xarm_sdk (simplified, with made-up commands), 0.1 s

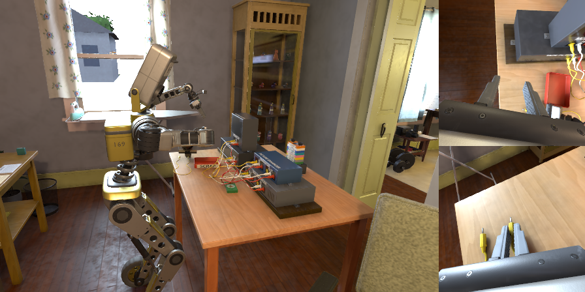R 328 311 817, 19 67 -72, 96 -28 0, 10. L 460 407 1052, 48 -15 -87, -31 -95 0, 45. Base. Camera -33 -1261 1409, 33 89 -31, 94 -34 2
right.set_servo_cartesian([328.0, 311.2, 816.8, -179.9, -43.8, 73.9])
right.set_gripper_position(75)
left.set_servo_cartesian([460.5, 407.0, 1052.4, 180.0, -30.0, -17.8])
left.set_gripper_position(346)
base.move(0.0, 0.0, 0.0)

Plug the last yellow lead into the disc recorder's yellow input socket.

right.set_servo_cartesian([328.1, 311.2, 825.8, -179.9, -43.8, 74.0])
right.set_gripper_position(61)
base.move(0.2, -0.1, 0.0)
